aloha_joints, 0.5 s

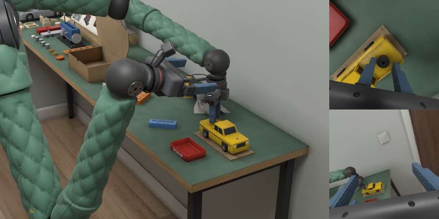R joints 8 16 45 144 -114 88 -3, 537 -465 441, 92 33 -20, 29 -93 -21, 110. L joints 75 24 -95 88 -104 79 -157, 797 -12 75, 0 0 -100, 69 72 0, 33. Torso joints 823. Base. Camera 71 -1605 935, 29 85 -43, 95 -32 0
[1.304, 0.410, -1.655, 1.541, -1.823, 1.371, -2.743, 0.30, 0.137, 0.283, 0.783, 2.514, -1.988, 1.540, -0.051, 1.00, 0.823, 0.000, 0.000, 0.000]

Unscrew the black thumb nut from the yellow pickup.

[1.304, 0.410, -1.655, 1.541, -1.822, 1.372, -2.746, 0.14, 0.137, 0.283, 0.782, 2.514, -1.989, 1.540, -0.051, 1.00, 0.823, 0.000, 0.000, 0.000]
